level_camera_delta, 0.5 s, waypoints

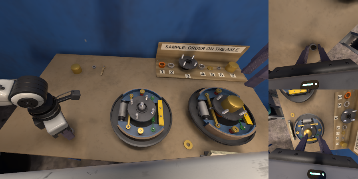R 358 269 243, 0 100 0, 34 0 94, 47. L -269 484 137, -9 99 -8, 65 0 -76, 41. Base. Head -4 54. Camera 507, 0 81 58, 100 0 0

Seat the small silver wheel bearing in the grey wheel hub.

R500500500 L508476502500500500459 B500500500
